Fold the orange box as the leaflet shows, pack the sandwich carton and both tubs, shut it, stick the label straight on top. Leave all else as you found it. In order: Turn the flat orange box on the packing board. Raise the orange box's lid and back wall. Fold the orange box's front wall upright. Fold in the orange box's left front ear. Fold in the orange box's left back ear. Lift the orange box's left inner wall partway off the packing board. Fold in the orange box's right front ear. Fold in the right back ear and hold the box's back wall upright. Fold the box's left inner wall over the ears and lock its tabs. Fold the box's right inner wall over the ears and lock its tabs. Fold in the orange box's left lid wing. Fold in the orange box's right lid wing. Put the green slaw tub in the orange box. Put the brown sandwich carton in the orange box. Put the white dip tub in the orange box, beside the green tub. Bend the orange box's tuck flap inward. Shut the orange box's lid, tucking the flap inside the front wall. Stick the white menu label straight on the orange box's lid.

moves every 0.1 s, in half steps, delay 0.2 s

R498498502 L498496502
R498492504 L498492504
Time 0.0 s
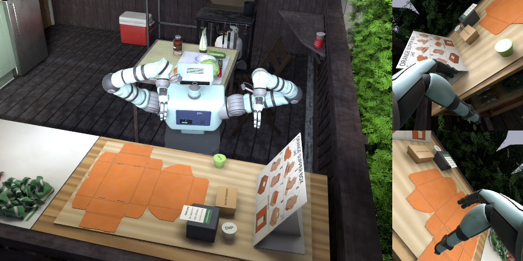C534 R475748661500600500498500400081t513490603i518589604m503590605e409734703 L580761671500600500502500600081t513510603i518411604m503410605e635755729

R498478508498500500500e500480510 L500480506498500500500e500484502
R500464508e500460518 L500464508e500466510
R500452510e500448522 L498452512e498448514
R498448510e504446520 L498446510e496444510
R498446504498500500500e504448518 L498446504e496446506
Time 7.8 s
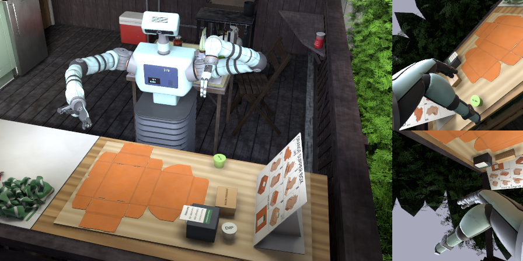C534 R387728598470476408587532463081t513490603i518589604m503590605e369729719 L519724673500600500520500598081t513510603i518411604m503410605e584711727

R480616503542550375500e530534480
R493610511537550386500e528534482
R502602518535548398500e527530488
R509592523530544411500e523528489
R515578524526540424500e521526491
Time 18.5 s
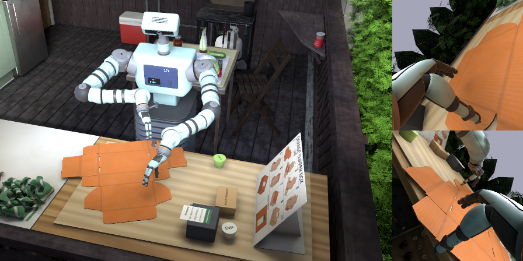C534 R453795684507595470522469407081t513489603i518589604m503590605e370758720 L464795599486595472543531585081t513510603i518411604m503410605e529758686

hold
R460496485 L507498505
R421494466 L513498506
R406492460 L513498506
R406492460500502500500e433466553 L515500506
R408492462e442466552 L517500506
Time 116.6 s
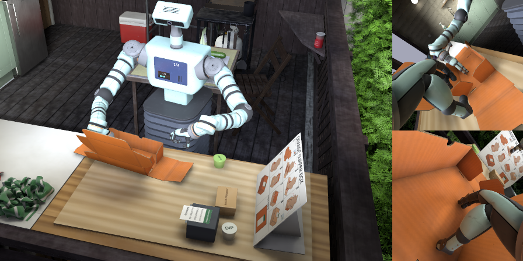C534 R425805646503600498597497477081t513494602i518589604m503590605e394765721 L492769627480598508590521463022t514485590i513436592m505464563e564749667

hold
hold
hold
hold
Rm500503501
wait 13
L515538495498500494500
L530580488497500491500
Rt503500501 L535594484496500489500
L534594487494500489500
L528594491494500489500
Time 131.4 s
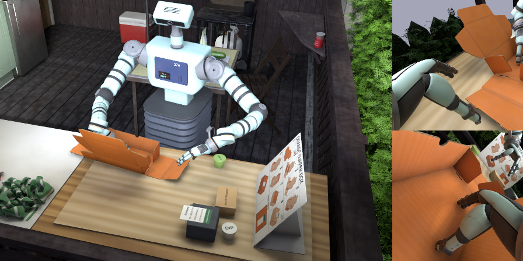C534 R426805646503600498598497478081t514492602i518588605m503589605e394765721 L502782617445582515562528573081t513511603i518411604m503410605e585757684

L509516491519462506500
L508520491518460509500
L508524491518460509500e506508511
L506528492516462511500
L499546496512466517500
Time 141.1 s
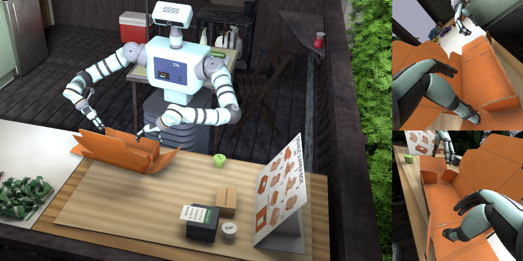C534 R397779680551584515536495407042t513512604i518567605m503567605e360762762 L458774642492599515600508499081t512511603i518411604m503410605e551747662

R487520551498532469500e521540588 L458542520484532495500
R490520547496532470500 L460552520486530496500
R494522546496532470500 L470564516489524497500
R496520546496532470500 L482572510491516499500
R496520546496532470500 L494576506
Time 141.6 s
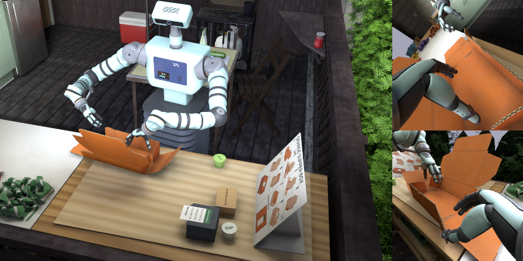C534 R393785694577564491499488401044t513511604i518568605m503567605e366774792 L445788647499600502594501467081t512511603i518411604m503410605e533754663

R496522546496530470500 L501574502
R497522547496530470500 L504560501499500498500
R498520545497530472500 L503542501
R501512527496518482500 L503520501498500501500
Lm500500501
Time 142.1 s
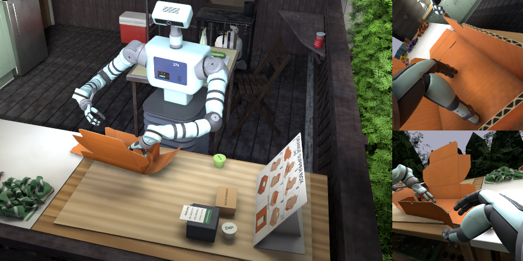C534 R391790706585540465466489407044t513511604i518568605m503567605e382783813 L444805647499600500593501463081t512511603i518411604m503410604e530762667

R499500496
Lt501499500m502501502
hold
hold
R500498500 Lm501501503
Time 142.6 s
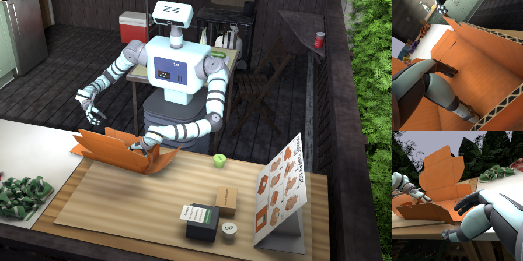C534 R391791706585537462464489407044t513511604i518568605m503567605e384784814 L444805647497600500593502464081t513511603i518411604m504410604e531763667

R497500499 Lt501498501
hold
R499498498
Lm500502502
hold
hold
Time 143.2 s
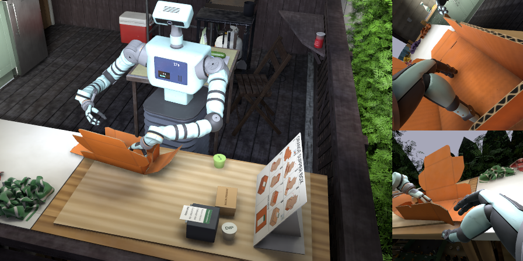C534 R391791706585537462464489407044t513511604i518568605m503567605e384784813 L444805647497600500593503464081t513511603i518411604m503410605e531763667

Lt500498500
R498498501
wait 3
R511506503506500498500 Lt501498501
R537524504515500495500 Lt501497501
R556532496517500494500 Lt501496501
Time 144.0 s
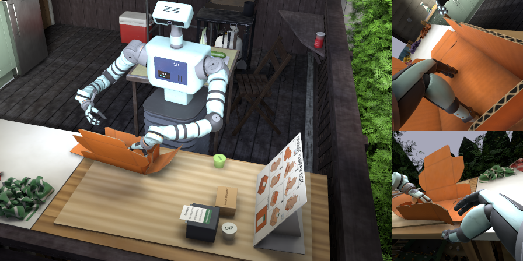C534 R391791707585537463464490407044t513511604i518568605m503567605e384784813 L444805647497600500593503464081t513510603i518411604m503410605e531763667

R559524474509500495500e511518482
R542514450 Lt501496500
R509508432 Lt501496500
R487504422 Lm501503501
R486500420
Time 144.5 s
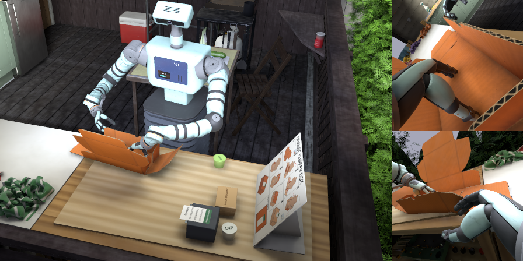C534 R403798698587537466464499407044t513511604i518568605m503567605e384788806 L444805647497600500593503464081t513508603i518411604m503409605e531763667

R504498425 Lt500497501
R534498436501502502500 L501516502m501503502
R550498454t500505500i500496500m500496500e513518458
R548496473t500508500i500495500m500498500e519516475
R537496485t501518497i500489498m500495499
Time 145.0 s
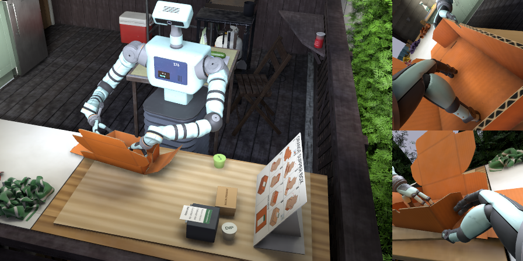C534 R407798679586537466464499407042t513512604i518566605m503566605e383791789 L443805647497600500593503464081t514509603i518411604m504411605e531763667

R529498492t503529491i500481495m500490497
R525500498t503527490i500481495m500489497 Lt499497500
R520498497t503525489i499483494m500490497
R521498493t504523490i499489496m500494499
R520498491t505523490i500488496m500493499
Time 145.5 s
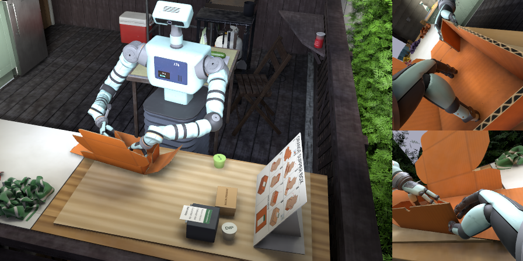C534 R415798678586538466463499407006t512532600i517547601m504554602e386793787 L443805647497600500593503464081t513507603i518411604m503411605e531763667

R518498492i500488495m500493499
R519500494t506522490i499485494m500494499 Lm502498501
R517500494t506523489i499483493m500494499 Lm502496501
R515500495t506523488i501482492m501494498 Lm503494501
Rm501493498 Lm503493501
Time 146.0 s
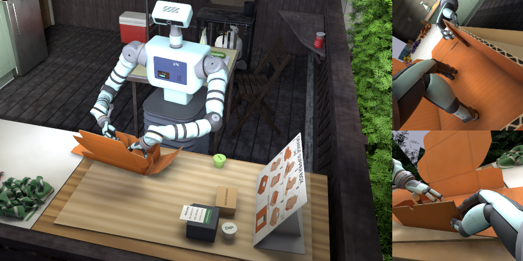C534 R417798678586537465463499407000t511536600i514548602m503548602e387794787 L443805647497600500593503464080t513506603i518411604m502416605e531763667

Ri502481491 Lm503491501
R506500494t503514494i500490496m500497499 Lm503490500
R501500496t500502500i499499500m499500500 Lm503489500
R489500497t499500500i499501500m500501500 Lm503488500
R468500504i499502500m500502500 Lm503488499
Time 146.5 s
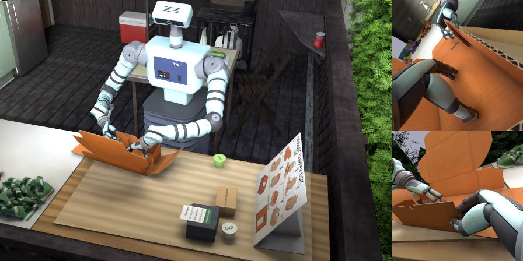C534 R417798678586537465463499407001t512534601i517548603m504547603e387794787 L444805647497600499593503464080t513505603i518411604m503415606e531763667

R451500516t499503498i499500499m500500499 Lt501501500m503488499
R439498526t499504498m500501500
R437490525t500495500i500506501m500506501
R441472513t501484502i501515502m500514502e476480510 Lm500498500
R446458503t501482503i502515502m500514502 Lm500499500
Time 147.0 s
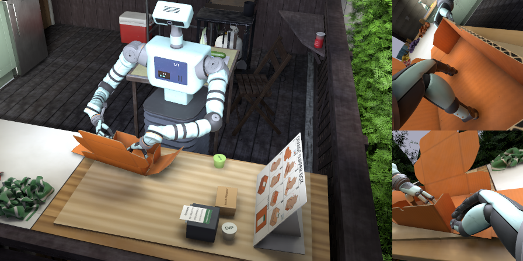C534 R405797682586537466463499407004t511533601i515550603m504550603e381789792 L444805647498600499593501464081t513505603i518411604m506405605e530762667

R449454498t501486502m500510501 Lt502500500m499500500
R460462499m500505501 Lt502500501m499501501
R479480501t501496501m500503501 Lm499502501
R496494499 Lm499503501
Lt503499500m499504501
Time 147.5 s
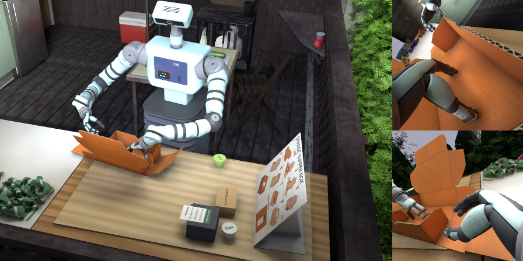C534 R393788683586537466463499407038t512514604i517564605m504565605e374783791 L443805647499600499593501463081t513506603i518411604m505406604e530762667

Lm498504501
Lm498505502
Lm498506502
hold
Lm498507503
Lm498508503
Lt504498501m498509503
Lm498510503
hold
Lm498511503
hold
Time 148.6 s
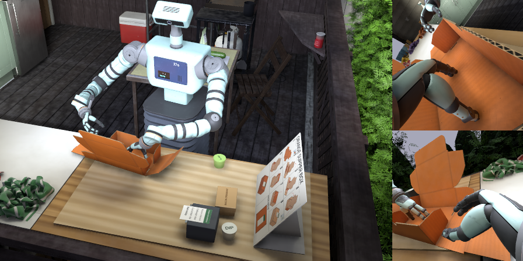C534 R393788683586537466463499407039t512513605i517565605m504565605e374784791 L443805647498600500593502463081t512507603i518411604m504407605e530762667

Lm498512502
hold
Lt505498500m498513502
hold
Lm498513503
Lm498514503
hold
Lt504498501m498515503
Lm498516503
hold
Lm498516502
Lm498516502
hold
Lt503497500m498517502
hold
R501498496t500498500i501502501m500502500 Lm499517502
R482500472498500501500i501503501
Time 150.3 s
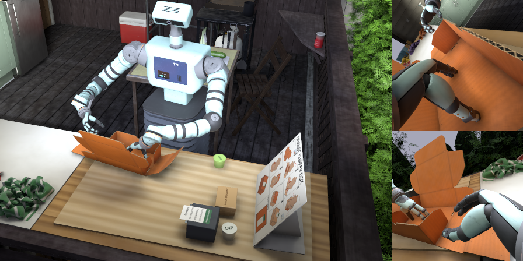C534 R393788683586537466463499407039t512513605i517565605m504565605e374784791 L443805648497600500593502462081t514508603i518411604m503409605e530763667

R463502445496502501500i500502500m500502500 Lt502498501m499517502
R454504431494502502500
R451504428495502504500 Lm500517502
R451504428495502504500 Lt501497500
R451504430495504504500
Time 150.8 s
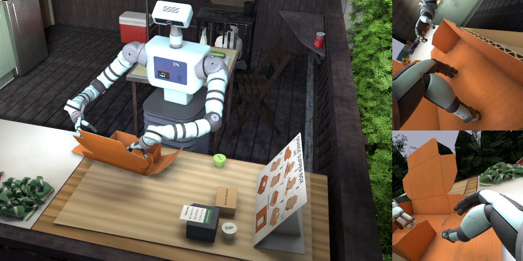C534 R384789671586537464463496407043t512511605i518567605m503568605e374784781 L443805648498600500593502463081t514508603i518411604m503410605e530763667

R453502429495504504500 Lm500517503
R454504431495504504500t500498500i500502500m500502500 Lt500497501
R465514440504514499500t500493500i500507500m500506500
R479524448516524492500t500494500 Lt499498501
R484526453522528489500i500504500
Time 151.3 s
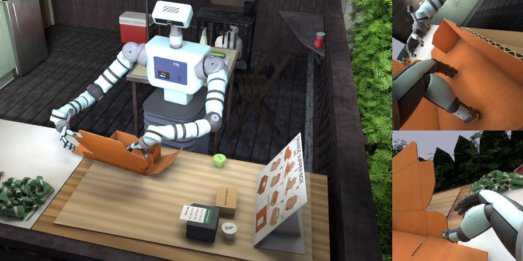C534 R370792651584536459459492409048t512509605i517570605m503570605e375779755 L443805648497600500593503463081t515508603i518411604m503410605e530763667

R491528454522528489500
R512528454518524492500 Lt499497500m500517502
R535526459515518495500 Lt498497500
R553514480506506500500
R563498506499492503500
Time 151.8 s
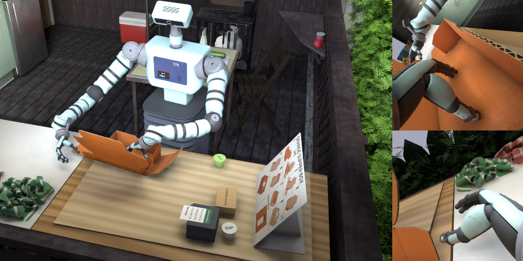C534 R370799639578536449442511419056t512505605i517574605m503573605e376777749 L443805648497600500593503463081t514508603i518411604m503410605e530763667

R566488527497482503500 Lm500518502
R566480535496476501500
R571482518498474501500 Lt498498500
R577490496498474501500t501501500i500498500m500498500
R564494483500482500500t501506500i500496500 Lt498498500
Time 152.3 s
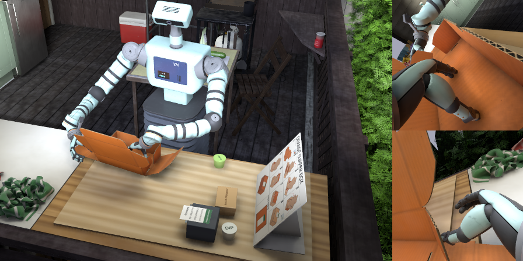C534 R389797644584537460454510412055t512506605i517574605m503573605e378780753 L443805648497600500593503463081t514507603i518411604m503410605e530763667

R546498479t501516499i500490500m500495499
R532498481499500498500t502527495i500483498m500491498
R525500485497500497500t503532491i500479496m500487498
R520498489497500497500t500494501i500501501m500497501
R516496492498502494500t499488503i500505501
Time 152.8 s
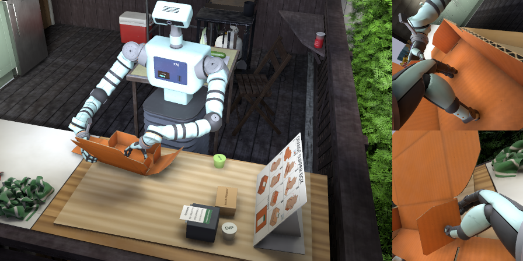C534 R400797640587536467461509408027t513524603i517561605m503566604e381781749 L443805648497600500593503463081t514507603i518411604m503410605e530763667

R515496493498502494500t499485503i500505501m500500501 Lt497498501
R511496494496500495500t499496501i500498500
R509496495496500495500t500503500i500498500m500499500
R509498495496500495500t501509499i500496500m500499500
R509496495496500495500t501510498i500495499m500499499
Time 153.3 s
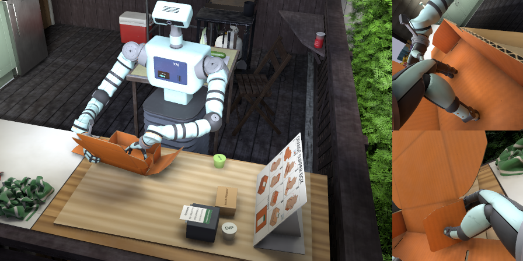C534 R403796638589530465461508408031t512518604i517561605m503562605e384782747 L443805648497600500593502463081t513507603i518411604m503411605e530763667

R509496495499502496500t501509498i500494498m500498499
R508496497499502496500t501507499i500493499m500497500 Lt498498500
R506496498496500495500t501506499i500494499m500498500 Lm501517502
R504494499496500495500t501507499i500494499m500497500
R504494499496500495500t501508498i500494498m500497499
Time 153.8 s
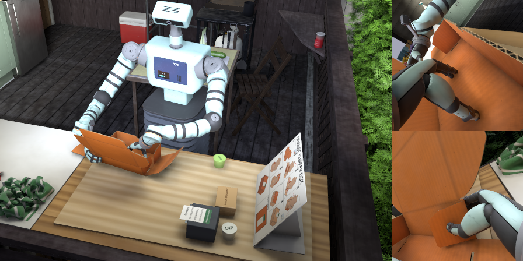C534 R404796638590526464461508408019t513526603i517556604m504560605e385783747 L443805648497600500593502463081t513507603i518411604m503411605e530763667

Rt500508498i500494499m500496500 Lt497498500
Rt500508498i500493499m500497500
Rt500508498i500493499m500497500 Lm500517502
Rt501508497i500492498m500496499
Rt501510497i500491497m500496499
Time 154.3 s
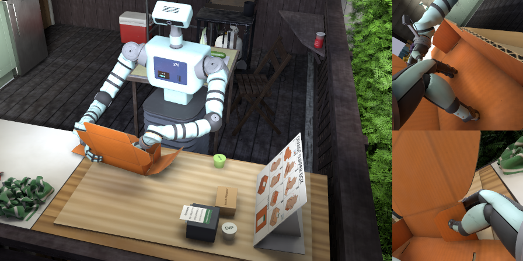C534 R404795638590522464461507408007t513533602i517551604m504555604e387784747 L443805648497600500593502464081t513507603i518411604m504410605e530763667

R503498501t501511496i500490497m500496499
R503498509496500501500t501512495i500490496m500497499
R504498513492500503500t501513495i500488496m500497500 Lm501516501
R504500513492500503500t501514494i499487495m500497499
R504500511493500504500t501515494i499486495m500496499
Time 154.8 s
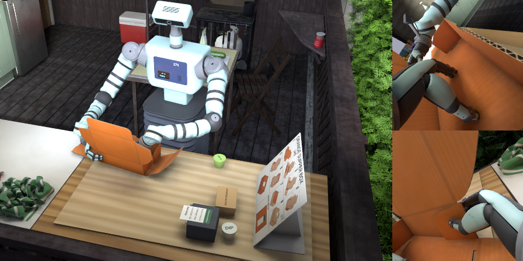C534 R405795640590522463461504408003t513535602i518550604m504550603e387786749 L443805648497600500593502463081t513507603i518411604m503410605e530763667

R506502511493500504500t501517493i499485494m500495498
R506504511492500503500t502518492i499484493 Lm500516502
R504508507t502519491i498484493m500494498
R503510503t502521490i498483492m500493497
R504512505499498503500i499482492m501492497 Lm500515502
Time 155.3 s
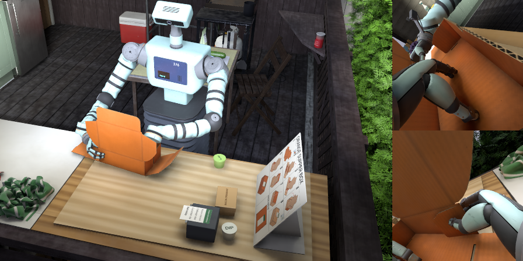C534 R406795642589522461461497408002t513535603i518549604m503550604e389788752 L443805648498600500593502464081t513507603i518411604m503411605e530763667

R504514505
R503514503t502521489i500480491m501490496
Ri500478490m500490495 Lm501515503
R503512503t503525485i499480490m499491496
hold
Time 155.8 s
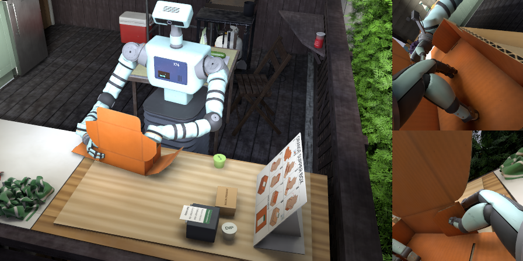C534 R406796642589522461461495408001t515536603i519550605m505550604e390789752 L443805648498600500593502463081t513507603i518411604m503411605e530763667

Rt502526484i497479489
hold
Rt501527483i496477488m501489495 Lm500514502
hold
hold
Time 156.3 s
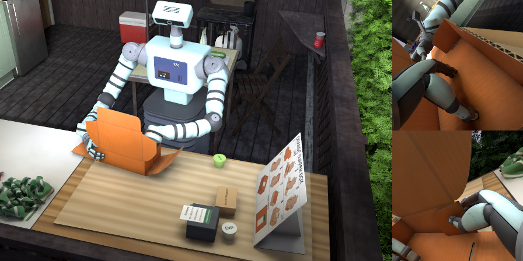C534 R406796642589522461461495408001t515537602i519551605m504551604e390789752 L443805648497600500593503463081t513506603i518411604m504411605e530763667

Lt498499500
hold
hold
hold
hold
hold
Lt499499500
hold
Lm500513502
Ri498476488
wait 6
Lm500513501
hold
L508514497t499496503i500502501m500510501
L508482497502496499500t499495502i500505501m500508500
L509440497502492506500t500496501m500506500
L506406498501490510500i500506501m500503500
L504396501501490510500t501491502i500507502m500504500
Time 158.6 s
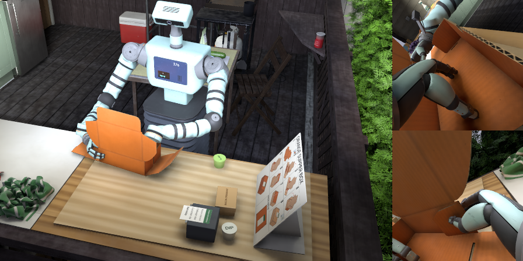C534 R406796642590522461461495408001t515537602i517550605m504551604e390789752 L443804647498600500593502464077t512504605i518413605m503416605e531762667

L513402496504490511500t500503500i500501500m500501500
L528412484504490513500t500501500i500499500m500501500
L551430470504490513500t500488501i500509501m500505500
L571448460504490513500t501469500i499521501m500511500
L580460455502490512500t500504498i500499499m500498500
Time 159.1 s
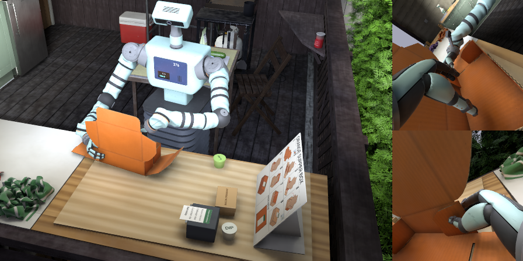C534 R406796642590522461461495408001t515537602i517550605m504551604e390789752 L448776644485599501596514475069t513501606i518419606m503420605e543752663

L582468454502490512500
L585484457504490511500
L589502462504490511500
Rt500527483 L591516463502490512500
L592524465502490512500t500501500
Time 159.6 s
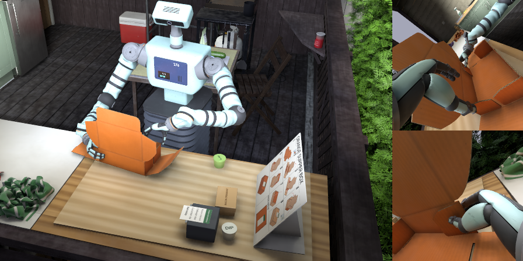C534 R406796642589522461461495408001t515537602i517550605m504551604e390789753 L468768633475597502595525484066t513499605i518421606m503420605e558751665

L590526466504490511500
L588524467504490511500
L588524466501490510500
L586526467501492510500
L558516479503494508500
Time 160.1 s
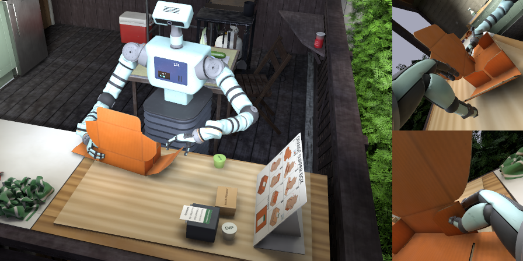C534 R406796642589522461461495408001t515537602i517550605m504551604e390789753 L495775622462592501592538495070t513502604i518420606m503419605e576757676

L521506493
hold
hold
hold
hold
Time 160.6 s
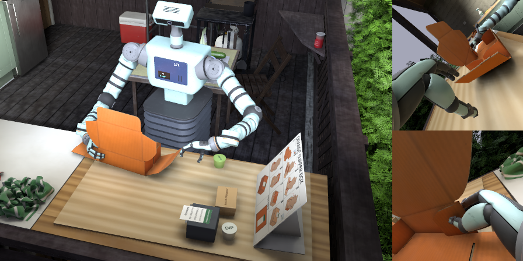C534 R406796642589522461461495408001t515537602i517550605m504551604e390789753 L505778618457590500590543499070t513502604i518420606m503419605e578758679

L501496502
hold
L501498502
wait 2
R503510501 L496524501
R502510499 L493548504
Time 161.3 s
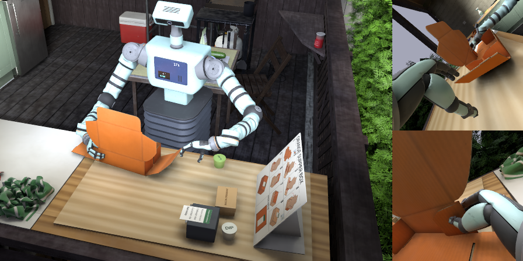C534 R406796642589522461461495408001t515537602i517550605m504551604e390789752 L506778618458591500591542499070t513502604i518420606m503419605e578758679

L491558505
R502510499 L487552504
L468524513500502500500
L450494521499504498500
L441480524499506498500
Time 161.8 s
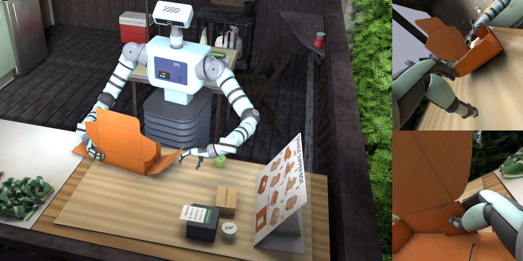C534 R406796642589522461461495408001t515537602i517550605m504550604e390789752 L504789619458591501591543499070t513502604i518420606m503419605e575764680

L440478522500508500500
L442476517499516498500
L446474514498524494500
L447472511498526494500
L443474513500528494500
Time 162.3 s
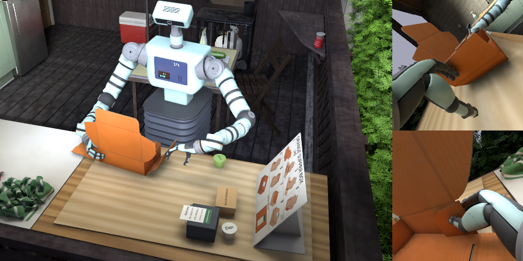C534 R406796642589522461461495408000t515537602i517550605m504550604e390789752 L489786625459591504591541491070t513502604i518420606m503419605e569764676

L435482515499530492500m500499500
L429490520497530492500
Rt499527484 L430502523498518494500
L439512525
L456516519i500498499
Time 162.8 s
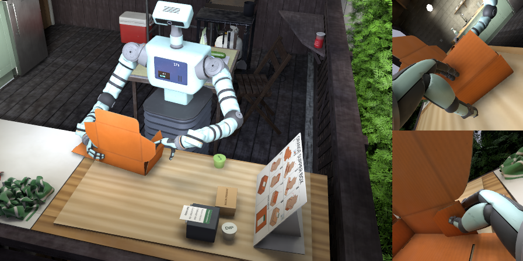C534 R406796642590522461461495408000t515537602i517550605m504550604e390789752 L470781629468594513587535464070t513502604i518420606m503419605e549758666

L467520515t500498500i500500499m500501500
L475524513498500501500t500493501i500503500m500501500
L478524509t500484501i500509501m500504500
L480526509499500496500t501473498i500517500m500509500
L484528508497500492500t502463492i499525498m500514499
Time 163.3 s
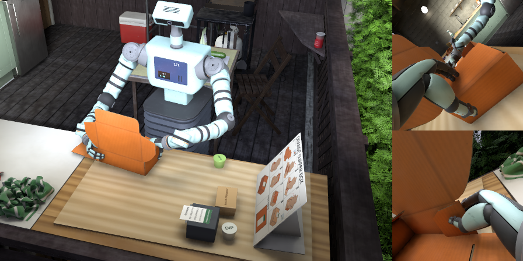C534 R406796642589522461461495408001t515537602i517550605m504550604e390789752 L461786633468594513587534463066t513500605i518421605m503422605e545761667

L491518505t503468489i500525495m500515498
Lt499515500i500493500m500496501
L491502505500500500500t499521500i501485500
L491502503t499523500i500482500m500491501
R503510501 Lt500509500i500489499
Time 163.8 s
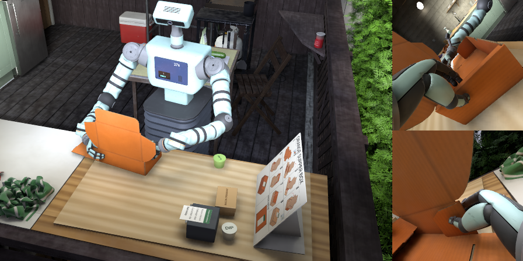C534 R406796642589522461461495408001t515537603i517550605m504550604e390789752 L458791635472595512588531463037t513483604i518435605m503433605e542763667

Lt500499501i500497500m500499500
Li500503500
Lt500496500i500505500
L501500502t500499500i500504500
L501506502498500494500t500497500i500505501
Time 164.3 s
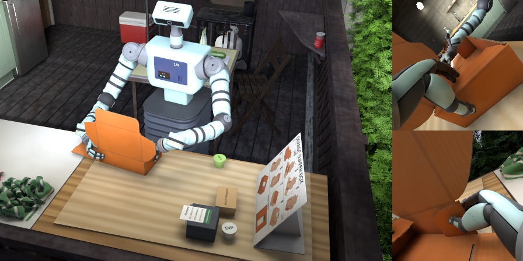C534 R406796642590522461461495408001t515537603i517550605m504550604e390789752 L457791635471595512588531463059t512496605i518423605m503426605e542763667

L499514503494500489500t500499500i500503501m500501500
L498514501494500489500t501494500i500505500m500503500
L500510500497498491500
L502508499497498491500t500494500i500505500m500503500
L502508499497500491500t500495500i500505500m500504500
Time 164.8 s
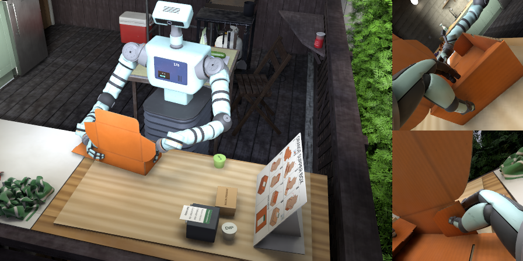C534 R406796642590522461461495408001t515537603i517550605m504550604e390789752 L457794635478597509589524462050t513491605i518429605m503428605e541762667

L502508499497500491500t500495500i500506500m500504500
L502506499494500489500t500495499i500505499m500504499
L504506499494500489500t500495499i500506499m500504499
L504506499496500489500t500496499i500506500m500504500
L504504499497500491500t500497500m500504500
